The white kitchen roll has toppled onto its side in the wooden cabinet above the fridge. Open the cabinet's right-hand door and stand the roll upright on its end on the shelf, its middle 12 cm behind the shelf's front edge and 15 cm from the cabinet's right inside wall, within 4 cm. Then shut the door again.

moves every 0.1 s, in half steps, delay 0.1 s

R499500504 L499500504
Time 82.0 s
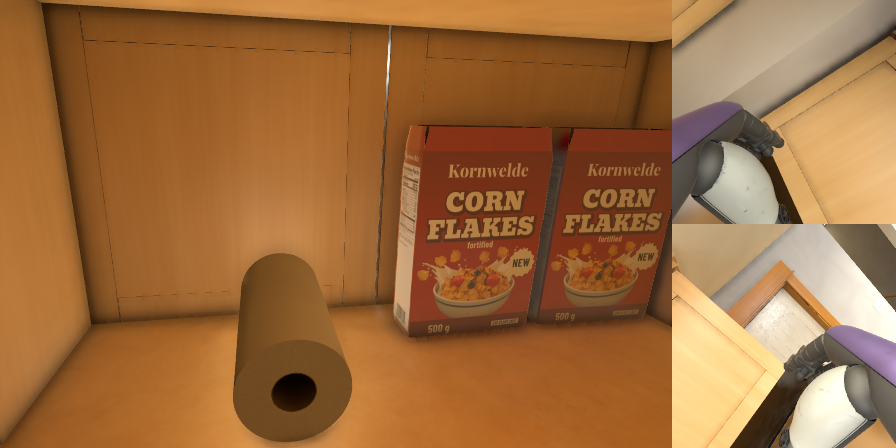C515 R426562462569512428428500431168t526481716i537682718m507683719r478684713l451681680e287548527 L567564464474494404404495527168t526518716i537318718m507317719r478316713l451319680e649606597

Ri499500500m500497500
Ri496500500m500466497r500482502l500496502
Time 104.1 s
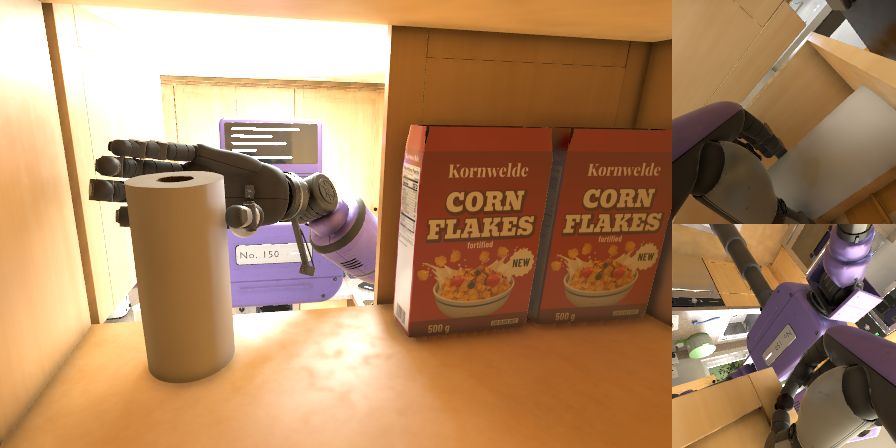C515 R394560492599500514488557581005t529561694i531606697m511579610r483575598l461574589e282633497 L457528372507478403600505506115t529479722i536354722m507322719r478323713l453324682e555614509

Lt497524497i501497501
Lt500508498i501493500
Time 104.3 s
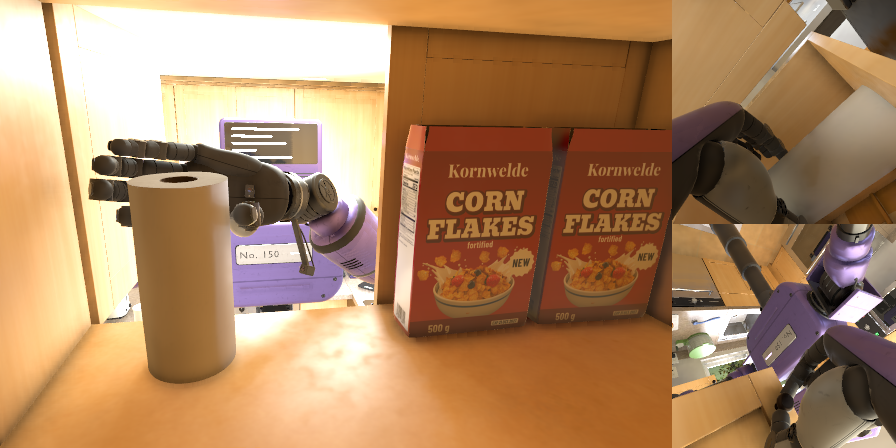C515 R394560492599500514488557581005t529561694i531606697m511579610r483575598l461574589e282633497 L457528372507478403600505506129t526493722i536354723m507322719r478320713l452324682e555614509

Lt502497500i501491500
Lt501499500i500489499
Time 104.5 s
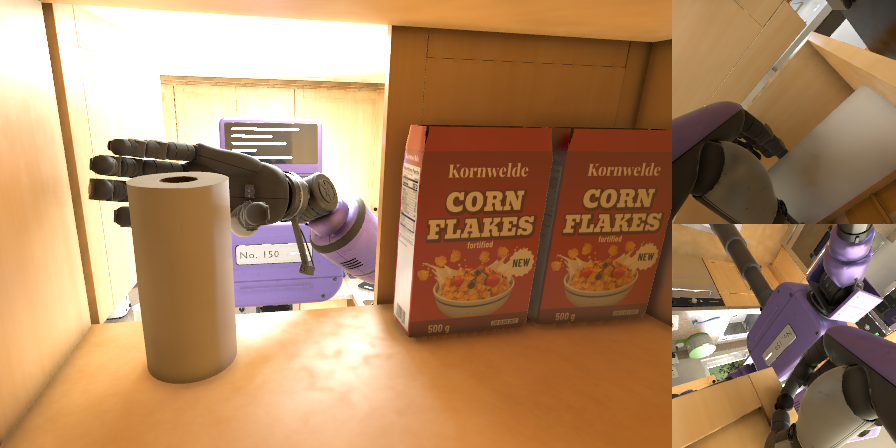C515 R394560492599500514488557581005t529561694i531606697m511579610r483575598l461574589e282633497 L457528372507478403600505506142t525504720i537351723m507322719r478318713l452324682e555614509

Lt500506499i499489499
Lt499508498i499489498
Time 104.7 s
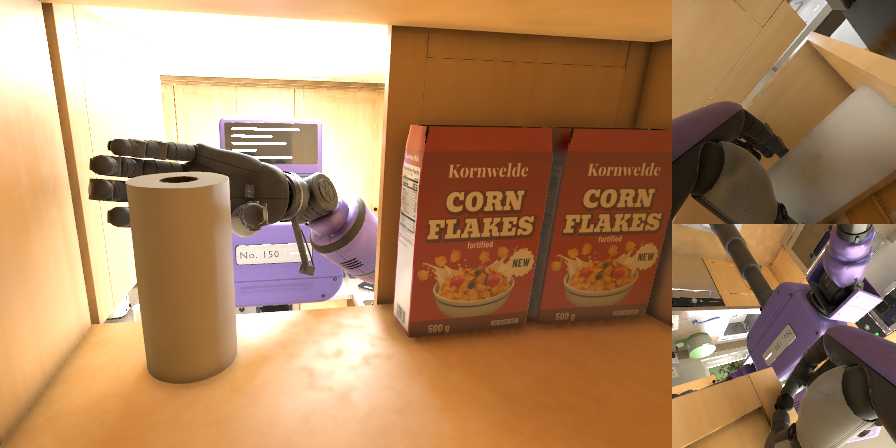C515 R394560492599500514488557581005t529561694i531606697m511579610r483575598l461574589e282633497 L457528372507478403600505506141t526500720i537344723m507322719r478318713l452324682e555614509

L497500505t499506498i500491499
L497500516i500493499e500496500
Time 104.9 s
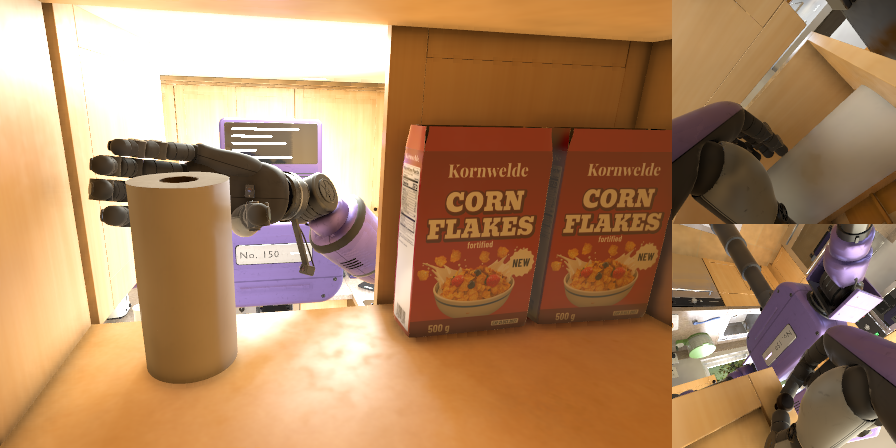C515 R394560492599500514488557581005t529561694i531606697m511579610r483575598l461574589e282633497 L457528372507478403600505506151t525506719i536336722m507322719r478318713l452324682e555614509

L496500530i500495499e506502501
L494498558500502500500i500494499e514516503
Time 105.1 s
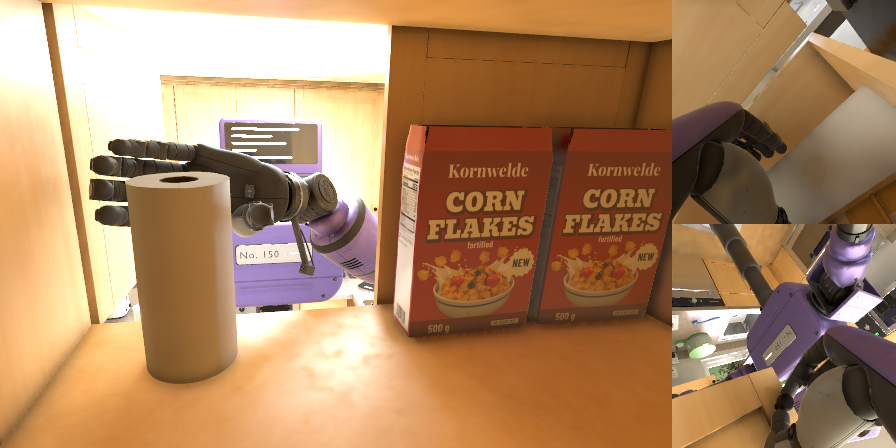C515 R394560492599500514488557581005t529561694i531606697m511579610r483575598l461574589e282633497 L457528372507478403600505506156t525509718i537330721m507322719r478318713l452324682e556614509

R502500502 L493498582t500501500e516522501
R511500504500502500500e522506484 L506496603503502505500i500496499e532532504
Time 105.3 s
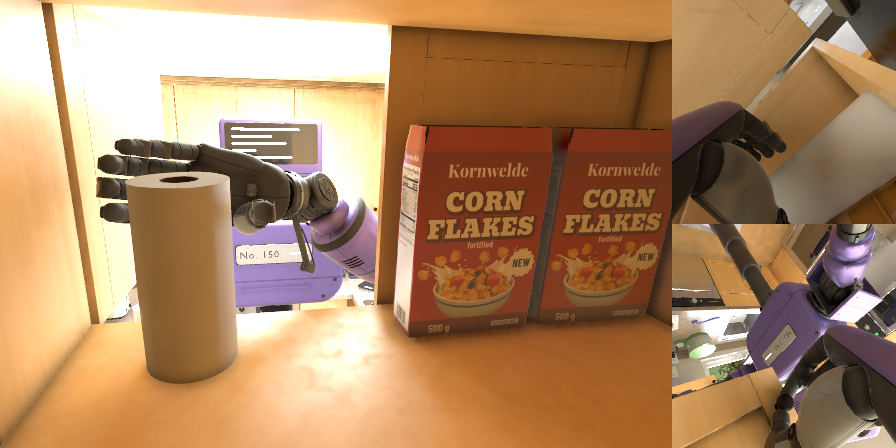C515 R394560492599500514488557581005t529561694i531606697m511579610r483575598l461574589e282633497 L456529380506478403600505505160t525509718i537325720m507322719r478318713l452324682e560618510

R525500507498508500500e521510486 L523494617504502509500i500495499e540534512
R553500511498514500500e519504486 L545500617510506512500
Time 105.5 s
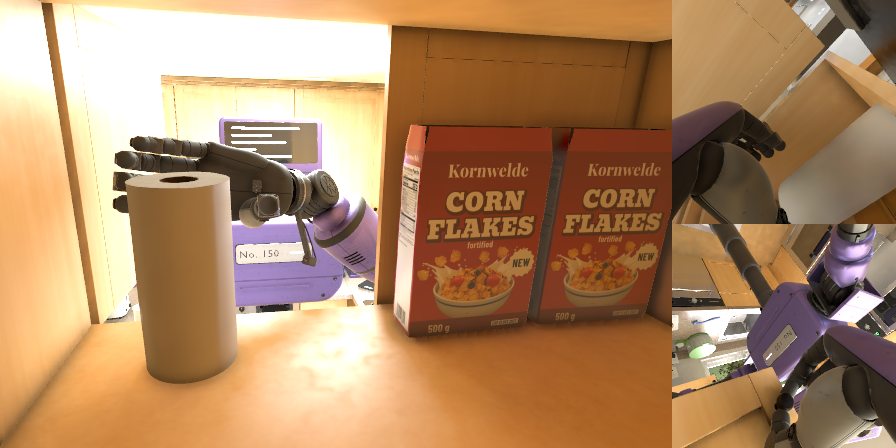C515 R395560492599500514489557582005t529561694i531606697m511579610r483575598l461574589e282633497 L457528389506478403600507504161t525510718i537324720m507322719r478318713l452324682e562619511

R579498512498520500500e515498489 L567492612509508516500
R604498509500528498500e517498489 L583494603511508518500
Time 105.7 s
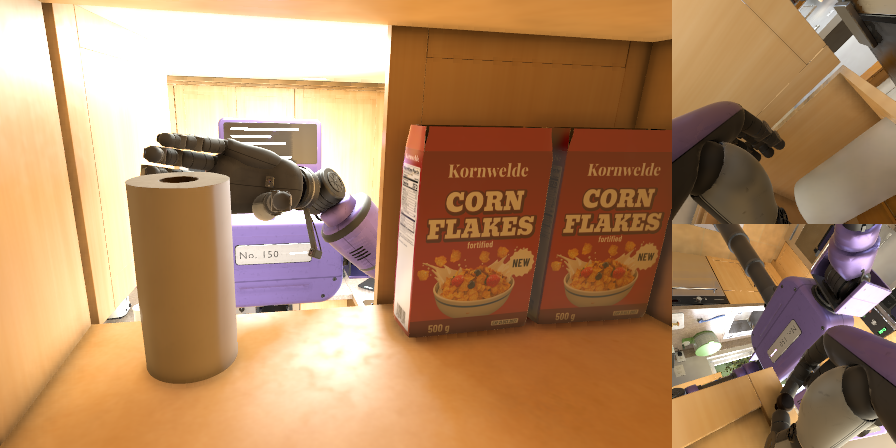C515 R400560492600500509493557582005t529561694i531606697m511579610r483575598l461574589e282633497 L461528402504480402599511502163t525510718i537320719m507322719r478318713l452324682e568624512

R617500505498534498500e522496484 L591494594512508521500
R621500496498534498500e531486478 L592492588514508521500
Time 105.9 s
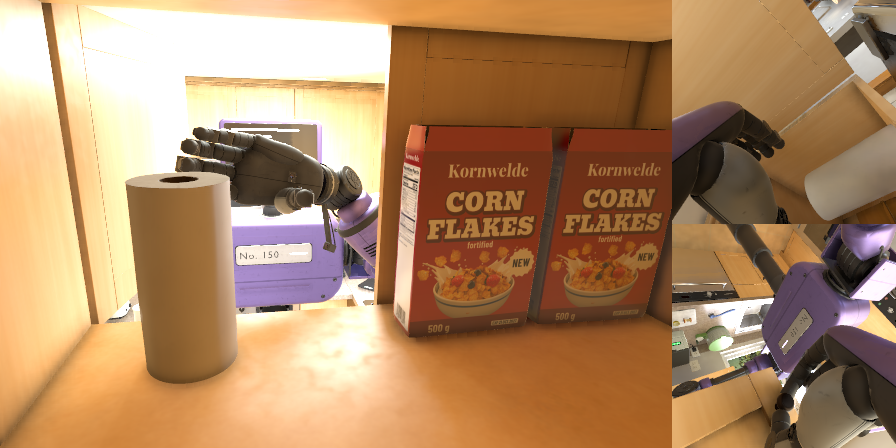C515 R411560493600501498501557582004t529562694i531606697m511579610r483575598l461574589e283631496 L469529413502483401598517498163t525510718i537320719m507322719r478318713l452324682e577628515

R619500487498532498500 L593500584514508521500
R619500479499532496500 L599490584512508523500
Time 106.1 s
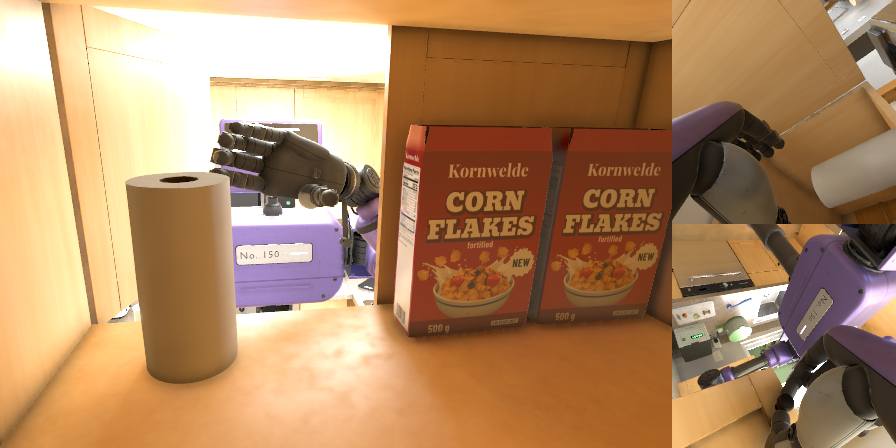C515 R428560491598502481514557581004t529562694i531605697m511579610r483575598l461574589e286624494 L481528426497488401596527494163t525510718i537320719m507322719r478318713l452324682e589634521

R618500473499532496500 L600500580514508523500
R615500464497532495500 L602494578514508523500e561542543
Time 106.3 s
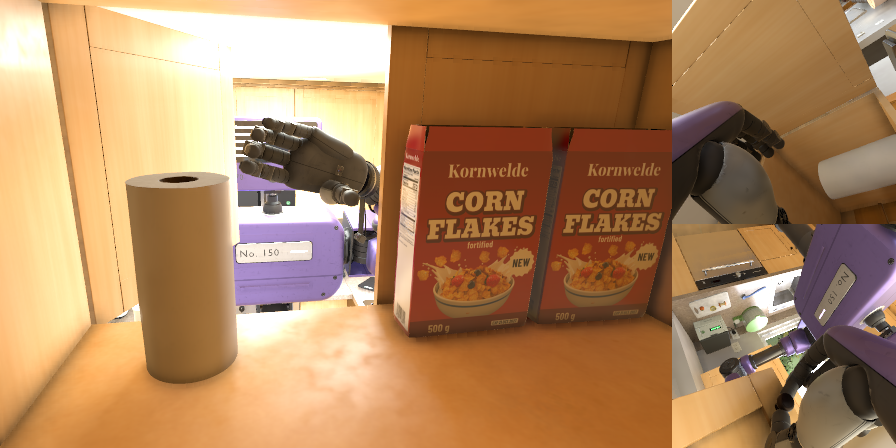C515 R438560488596502471523557579004t529561694i531605697m511579610r483575598l461574589e288622493 L489528433495490401594534492163t525510718i537320719m507322719r478318713l452324682e592637524

R611500455497530495500 L603494576514508523500e567538550
R606500448497530495500 L605494576514508523500e565538554
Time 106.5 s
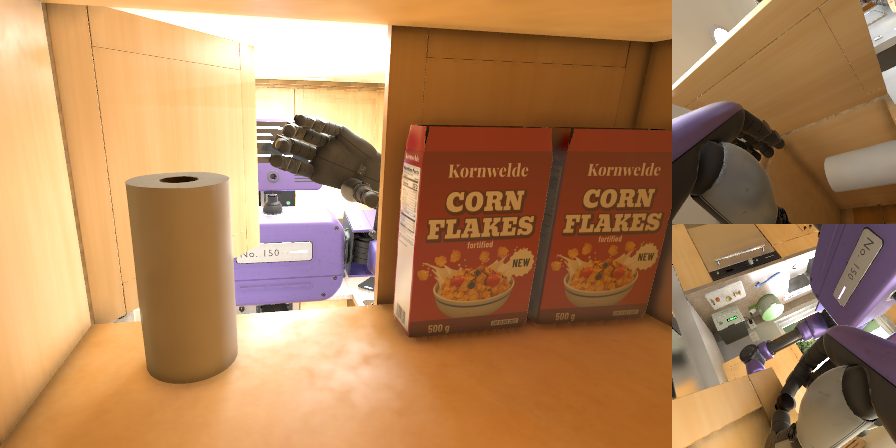C515 R451560484591502458533557575004t529562695i531605697m511579610r483575598l461574589e293615490 L500529442491494401590542489163t525510718i537320719m507322719r478318713l452324682e599641529

R604500442497530495500 L605492576514508523500
R599500434497532495500 L605494574514508521500
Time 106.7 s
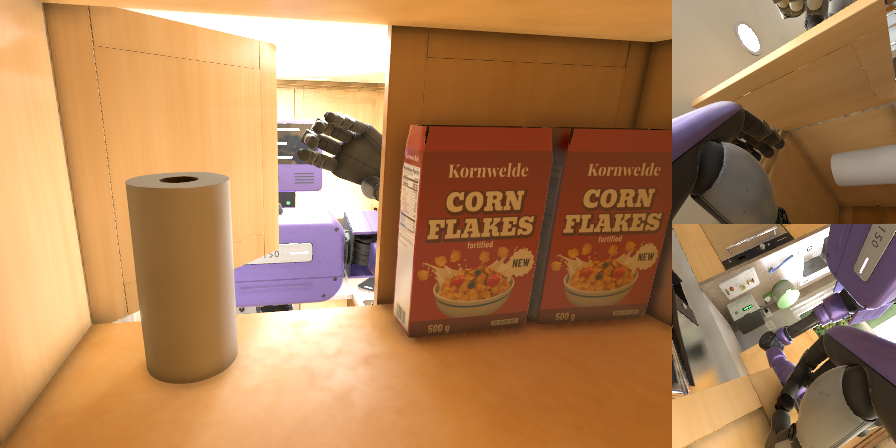C515 R464560477585502447542557570004t529562695i531605697m511579610r483575598l461574589e300608487 L512528450487497401585550487163t525510718i537320719m507322719r478318713l452324682e607645535

R594500429497532495500 L602496572514508521500
R589500422496530497500 L589496563511506518500
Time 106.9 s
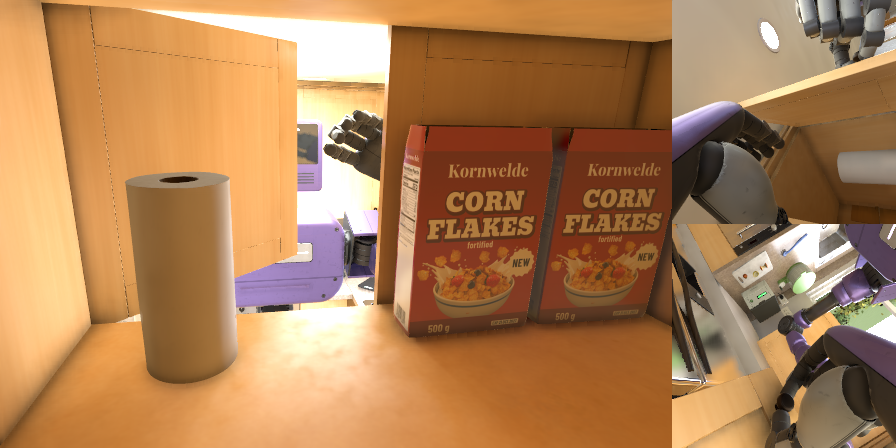C515 R475560469577502436552557564004t529562695i531605697m511579610r483575598l461574589e308600484 L523528458483500402580558486163t525510718i537320719m507322719r478318713l452324682e614649541

R584500417496530497500 L573496552507504516500e528534542
R578500410496530497500 L548496534506502511500
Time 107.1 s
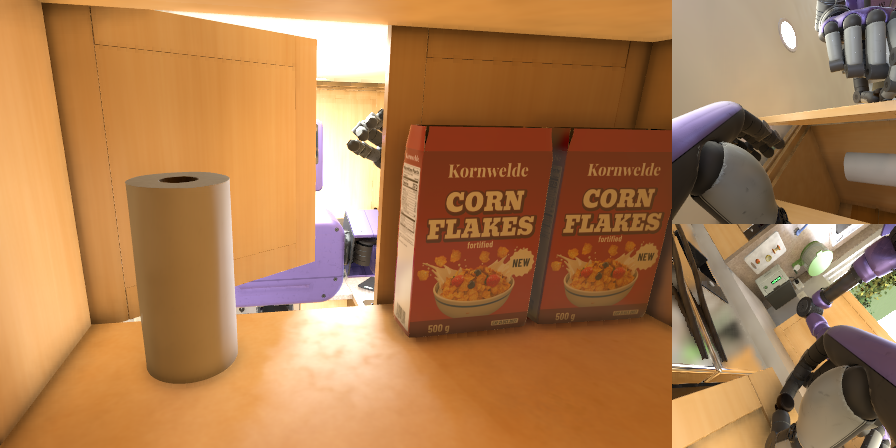C515 R487560457566502424561557555004t529562695i531605696m511579610r483575598l461574589e323591481 L535528467478501402574565484163t525510718i537320719m507322719r478318713l452324682e620655550

R572500407496530497500 L528496522505500507500
R565500403496530497500 L510498510502500502500
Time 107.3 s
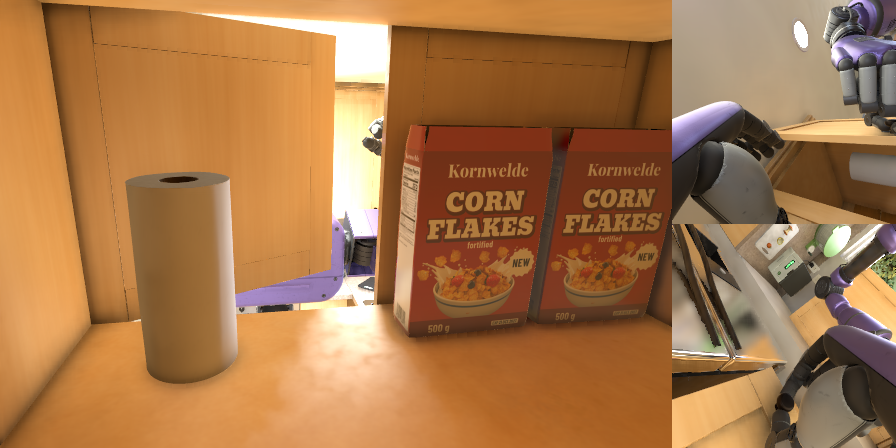C515 R494560449558502418566557548004t529562695i531605696m511579610r483575598l461574589e329588480 L539528470477502403571568484163t525510718i537320719m507322719r478318713l452324682e621656552

R557500399495530497500e592494490
R546500405495528497500 L498496502500498500500
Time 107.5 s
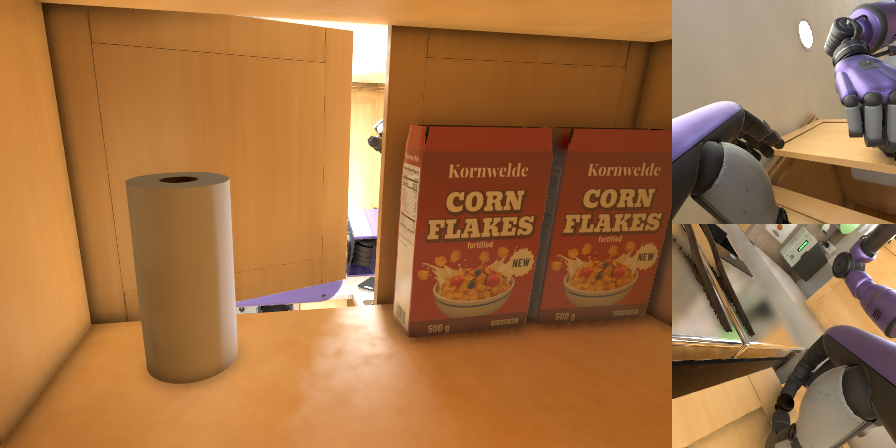C515 R501560438547502412572557540004t529562695i531605696m511579610r483575598l461574589e340585479 L541528471476502403570569484163t525510718i537320719m507322719r478318713l452324682e622657553

R533498417494524499500
R522498433496518499500
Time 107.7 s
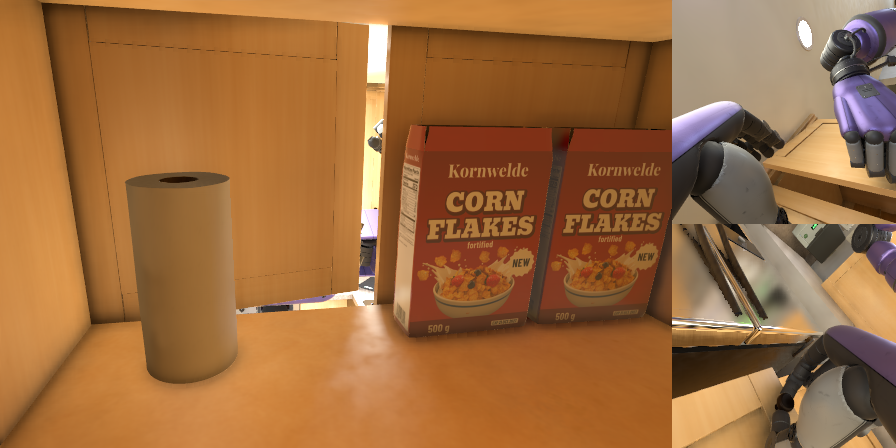C515 R506560426536502407576557530004t529561695i531605696m511579610r483575598l461574589e350581480 L541529471477502403571569485163t525510718i537320719m507322719r478318713l452324682e622656552

R515498446495514497500
R508498461495512497500
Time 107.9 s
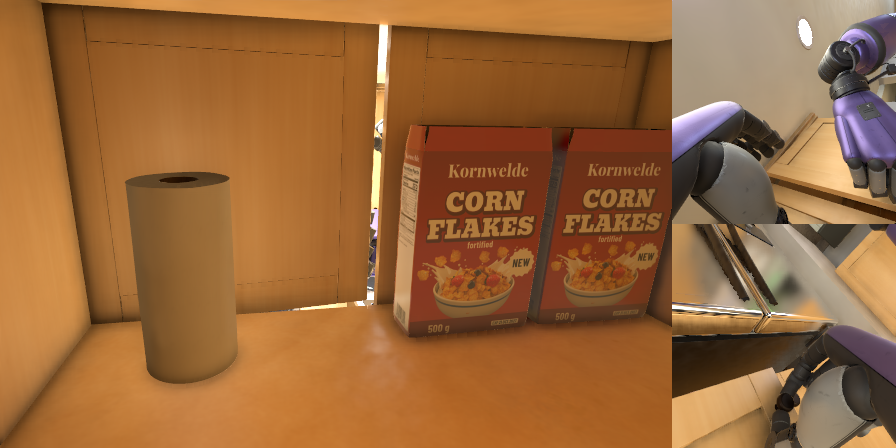C515 R510560416527502404579557523004t529562695i531605696m511579610r483575598l461574589e359580480 L541528471477502403571569485163t525510718i537320719m507322719r478318713l452324682e622656553

R504498470496508499500
R502498478496506499500 L497498505
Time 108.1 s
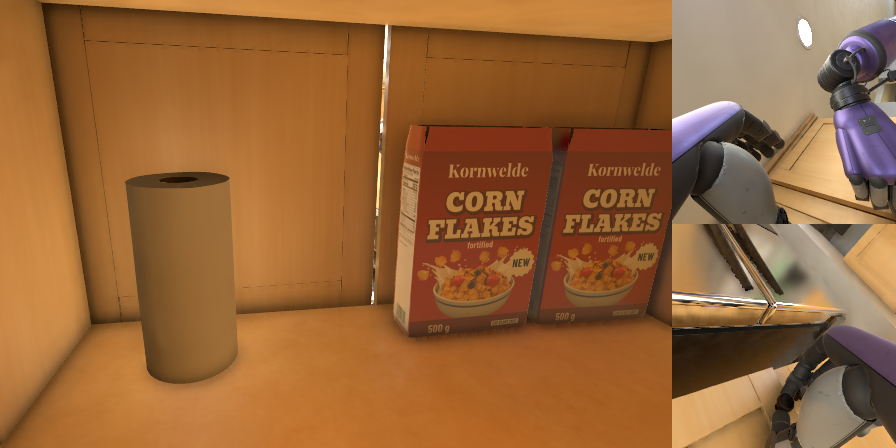C515 R511560412523501403580557519004t529562695i531605696m511579610r483575598l461574589e361579480 L541528471477502403571569485163t525510718i537320719m507322719r478318713l452324682e622656553

R499498484496504499500e515514495
R495498495496502499500
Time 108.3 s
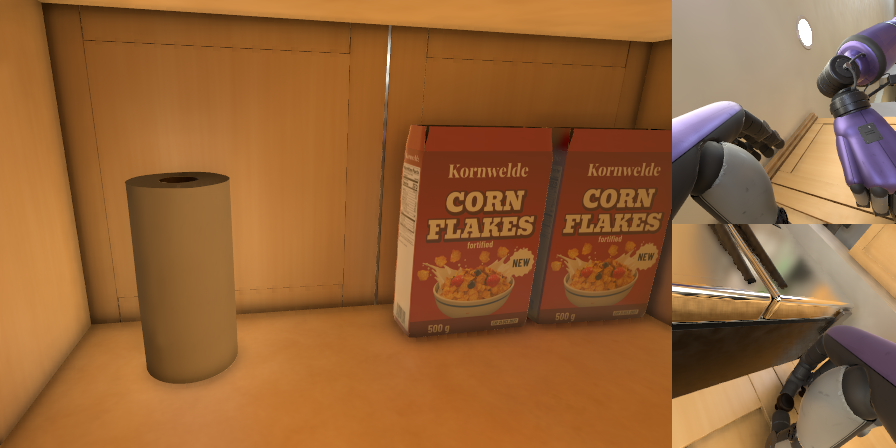C515 R512560409520502402580557517004t529561694i531604696m511579610r483575598l461574589e364579481 L541528471477502403571569485163t525510718i537320719m507322719r478318713l452324682e622656553

hold
hold
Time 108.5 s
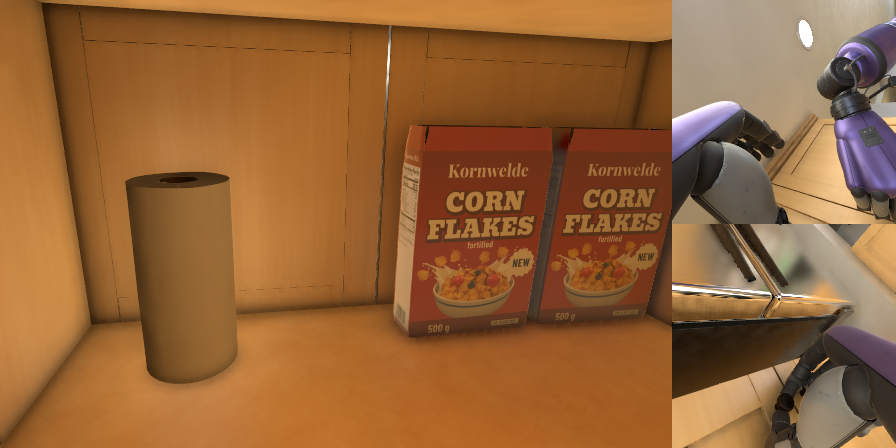C515 R511560409519501402581557516004t529561695i531604695m511579610r483575598l461574589e364579481 L541528471477502403571569484163t525510718i537320719m507322719r478318713l452324682e622657553

hold
hold
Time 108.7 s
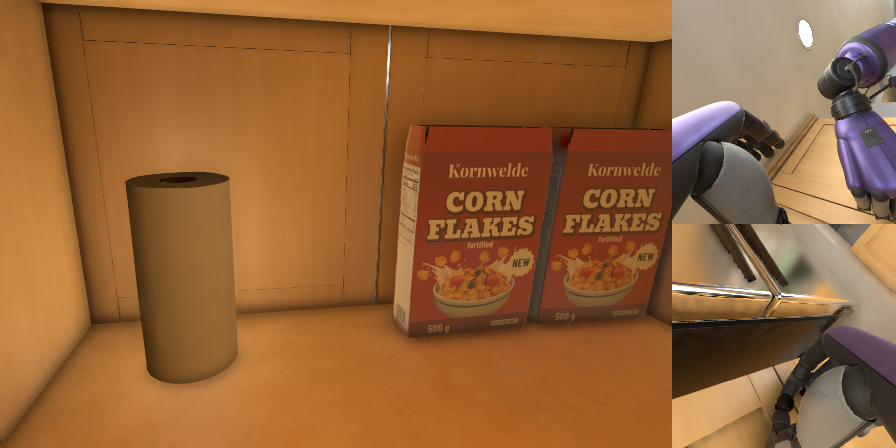C515 R511560409519501402581557516004t529561694i531604695m511579610r483575598l461574589e364579481 L541528471477502403571569485163t525510718i537320719m507322719r478318713l452324682e622657553

hold
L497496504
L498494502
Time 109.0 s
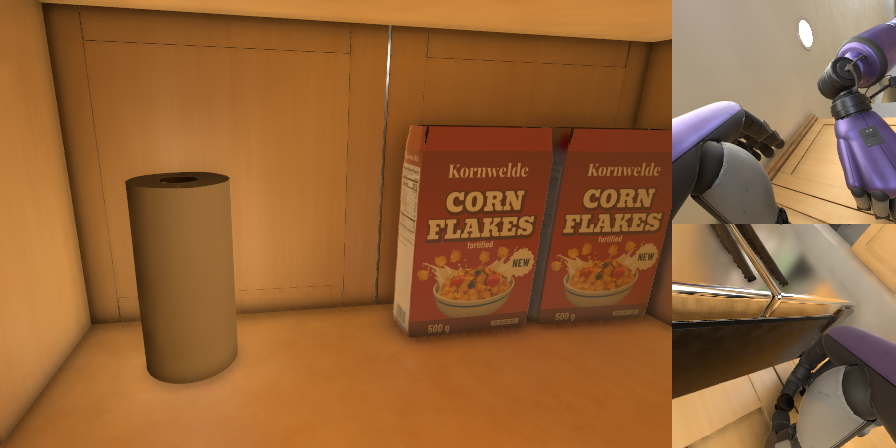C515 R511560409519501402581557516004t529561694i531604695m511579610r483575598l461574589e364579481 L541528471477502403571569485163t525510718i537320719m507322719r478318713l452324682e622656553

hold
hold
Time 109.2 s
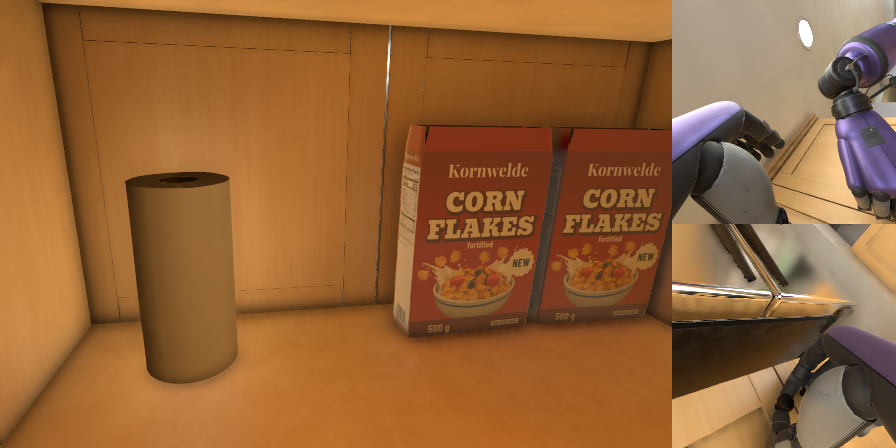C515 R511560409519501402581557516004t529561694i531604695m511579610r483575598l461574589e364579481 L541528471477502403571569485163t525510718i537320719m507322719r478318713l452324682e622656552

hold
R495498497t501509497i501491497
R494498499t499500500i500499500
R494498501t500498500i500501500
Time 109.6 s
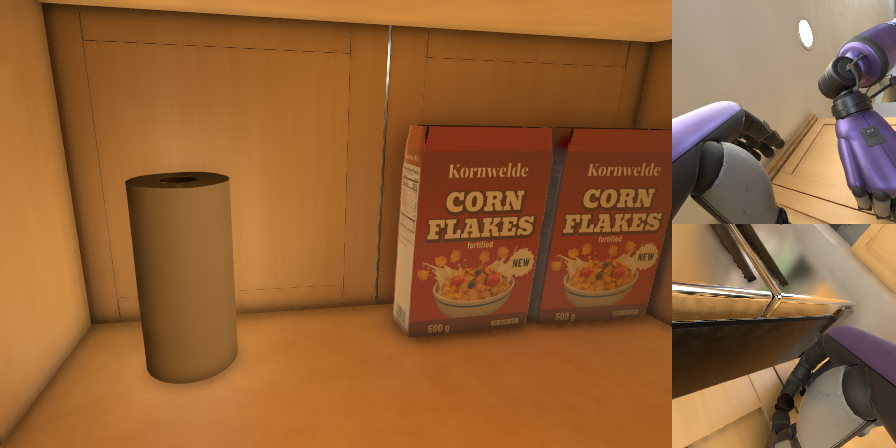C515 R511560409519501402581557516004t529561695i531604695m511579610r483575598l461574589e364579481 L541528471477502403571569485163t525510718i537320719m507322719r478318713l452324682e622656553

Rt500497500i500502500
R495498503t500496500i499503500
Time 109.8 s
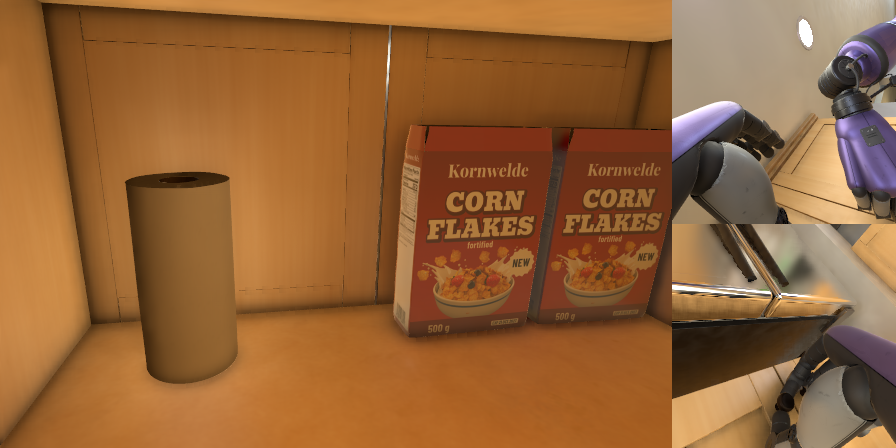C515 R511560409519500402581557516006t529560694i531605695m511579610r483575598l461574589e364579481 L541528471477502403571569485163t525510718i537320719m507322719r478318713l452324682e622656553

Rt500490502i499509501m500499505r500499503l500499503
R496500511t499484505i495520513m500498512r500494506l502495505
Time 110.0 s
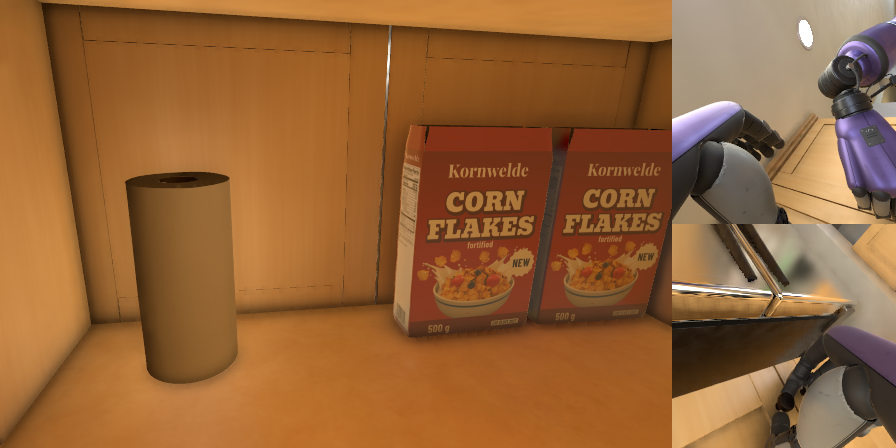C515 R511560409519500402581557515009t529557694i531607695m511579610r483575598l461573589e364579481 L541528471477502403571569485163t525510718i537320719m507322719r478318713l452324682e622656553

R496500522t498481513i495523518m500497513r500497510l501498506
R492498537t496486510i495521516m500499512r500499506l502498509
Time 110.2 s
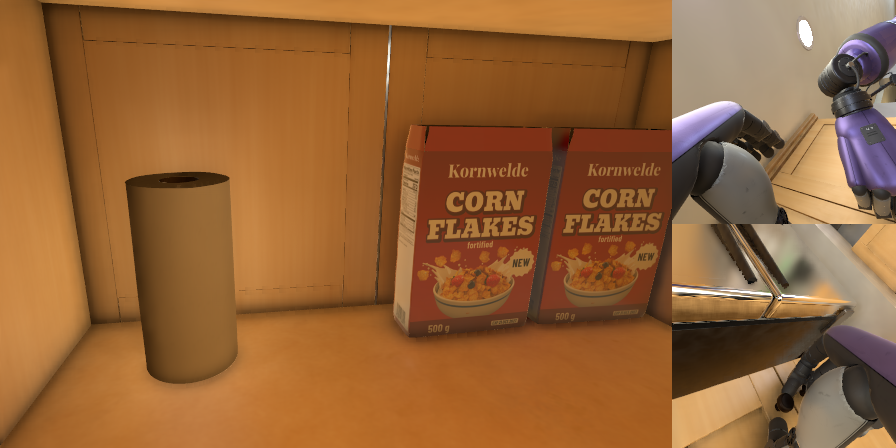C515 R510560411519500402581557516023t528546698i529615702m511577619r483571603l462570593e363579481 L541528471477502403571569485163t525510718i537320719m507322719r478318713l452324682e622656553

R491500545t496490507i497518509m500500508r500500504l501499507
R485500564t498498501i500501499r500500504l501498507e494502499
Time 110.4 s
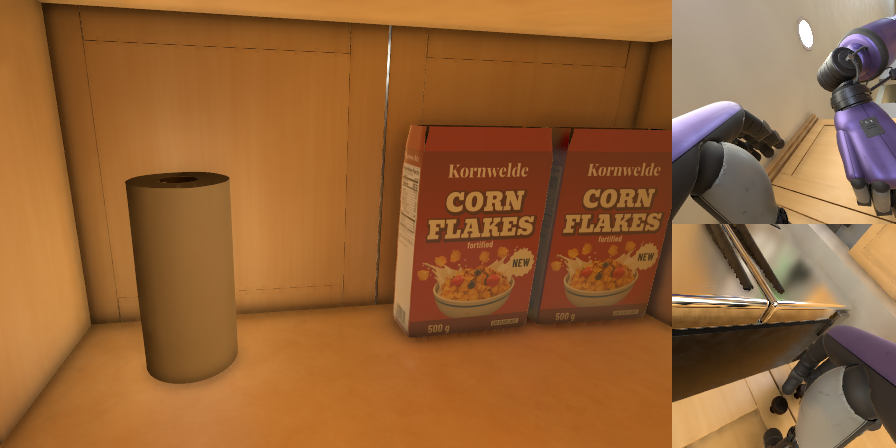C515 R509560415520500402581557516041t525537707i525632713m511576626r483571607l462570598e362578481 L541528471477502403571569485163t525510718i537320719m507322719r478318713l452324682e622656553

R477498583t498502500i501493495m500500502l500500503e487496502
R465494593t501501498i501491495r500500504l501500503
